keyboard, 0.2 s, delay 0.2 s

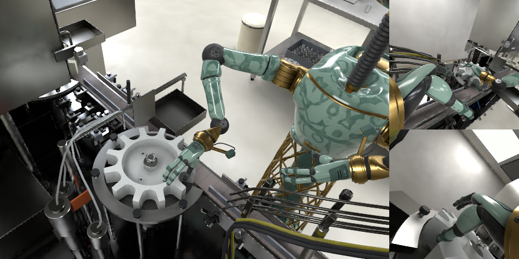R 16 740 466, -40 77 -49, -57 -63 -53, 74, tips 13 -3 105, 18 83 106, 3 83 105. L 302 585 430, -44 58 68, 81 -8 59, 81, tips 13 10 103, 18 -89 104, 3 -89 105. Camera 1757, 7 75 66, 100 -9 0

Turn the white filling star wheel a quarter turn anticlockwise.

R> a1 w33 i1 z4 thumb -1 -1 -1
